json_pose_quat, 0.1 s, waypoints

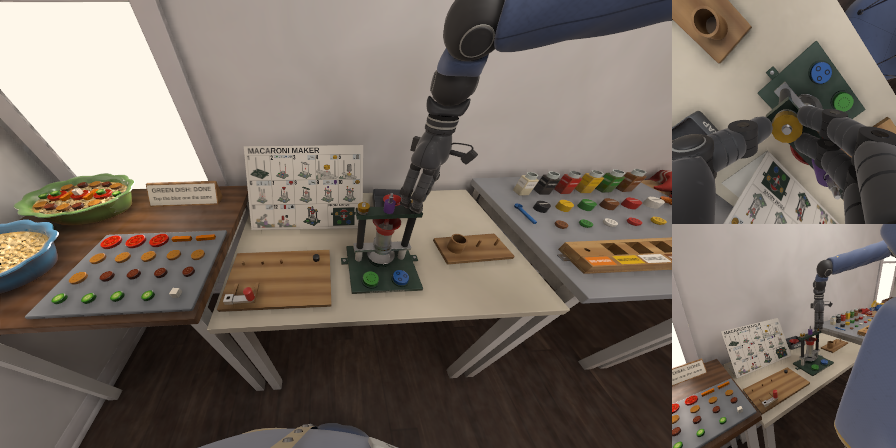R 641 -138 242, 0 1 -100, -84 55 0, 23, tips 0 -23 176, 15 22 178, -15 22 178. Head 8 42. Camera 139 7 588, 74 11 -67, 14 -99 0
{"arm": {"position": [0.641, -0.138, 0.242], "rotation": [0.002, -0.476, 0.880, 0.003], "gripper": 0.023, "thumb": [0.000, -0.023, 0.176], "index": [0.015, 0.022, 0.178], "middle": [-0.015, 0.022, 0.178]}, "head": [0.139, 0.730]}

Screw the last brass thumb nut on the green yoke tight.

{"arm": {"position": [0.642, -0.138, 0.243], "rotation": [0.002, -0.717, 0.698, 0.000], "gripper": 0.029, "thumb": [0.000, -0.026, 0.176], "index": [0.015, 0.025, 0.178], "middle": [-0.015, 0.026, 0.178]}, "head": [0.122, 0.729]}
